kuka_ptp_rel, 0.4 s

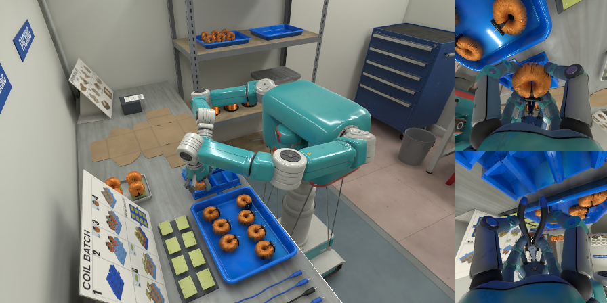R joints 73 48 -54 113 -109 59 158, 502 -37 919, 37 61 -70, -30 80 53, 41, tips 0 -32 122, 38 0 123, 0 22 121, -19 0 121. L joints 99 28 -72 56 -66 90 63, 542 30 928, -19 -29 -94, 95 19 -25, 56, tips 0 36 123, 35 0 123, 0 -33 123, -34 0 123. Torso joints 324. Base. Camera 795 757 1604, -37 -73 -58, -88 47 -2

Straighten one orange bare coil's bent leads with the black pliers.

R: PTP_REL {A1 1.17, A2 0.91, A3 -0.64, A4 1.39, A5 0.40, A6 -0.12, A7 1.56}
R: GRIP(26.6)
R: SET_thumb({thumb_x 0.0, thumb_y -0.1, thumb_z -0.5})
L: PTP_REL {A1 0.07, A2 0.02, A3 0.03, A4 -0.01, A5 0.02, A6 0.06, A7 0.02}
L: GRIP(40.7)
L: SET_index({index_x 0.0, index_y 0.0, index_z -1.0})
